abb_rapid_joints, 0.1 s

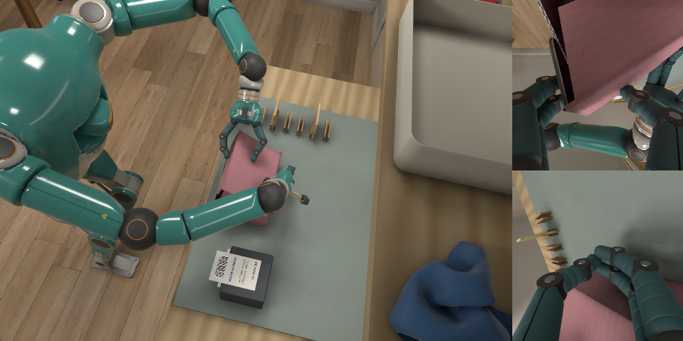R joints 93 30 -49 50 97 -61 130, 689 34 860, 17 69 -71, -17 -69 -71, 0, tips 0 -4 145, 12 4 146, -12 4 146. L joints 97 64 -68 97 -62 50 44, 545 34 933, 6 -72 -69, 100 1 7, 57, tips 0 36 145, 12 -40 147, -12 -36 147. Torso joints 406. Base. Camera 658 -561 1828, -6 53 -85, 97 22 7
T_ROB_R: MoveAbsJ [92.9,29.7,-49.3,49.6,97.2,-61.2,130.5], vmax, fine, tool0;
T_ROB_R: g_MoveTo 0.0;
T_ROB_R: Set_thumb [0.0,-4.4,145.0];
T_ROB_R: Set_index [11.5,4.4,146.0];
T_ROB_R: Set_middle [-11.5,4.1,146.4];
T_ROB_L: MoveAbsJ [97.1,63.8,-68.2,97.4,-62.5,50.0,43.5], vmax, fine, tool0;
T_ROB_L: g_MoveTo 57.1;
T_ROB_L: Set_thumb [0.0,36.3,145.0];
T_ROB_L: Set_index [11.5,-39.9,146.9];
T_ROB_L: Set_middle [-11.5,-35.9,146.6];
Set_torso [405.8];
Set_base [0.0,0.0,0.0];

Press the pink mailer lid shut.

T_ROB_R: MoveAbsJ [92.8,29.9,-49.4,50.0,97.0,-60.9,131.1], vmax, fine, tool0;
T_ROB_R: Set_thumb [0.0,-2.7,144.4];
T_ROB_R: Set_index [11.5,2.9,145.4];
T_ROB_R: Set_middle [-11.5,2.4,145.7];
T_ROB_L: MoveAbsJ [96.8,63.7,-68.1,97.0,-62.3,50.1,43.2], vmax, fine, tool0;
T_ROB_L: g_MoveTo 41.3;
T_ROB_L: Set_thumb [0.0,31.3,144.5];
T_ROB_L: Set_index [11.5,-35.4,146.4];
T_ROB_L: Set_middle [-11.5,-32.4,146.1];
Set_base [0.0,-0.1,0.0];
